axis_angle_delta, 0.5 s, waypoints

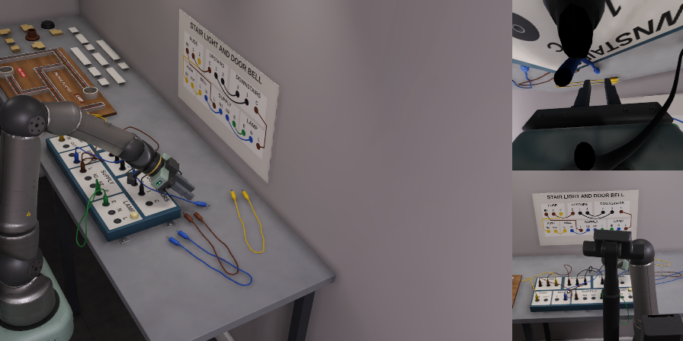R 536 39 53, 64 -40 -66, 52 85 0, 26. Base. Camera -151 -1177 1168, 49 64 -59, 83 -55 9

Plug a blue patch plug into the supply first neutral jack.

position: 2.1 -1.5 -3.0; rotation: 0.33 0.66 0.67 5.8
base: 0.0 0.0 0.0
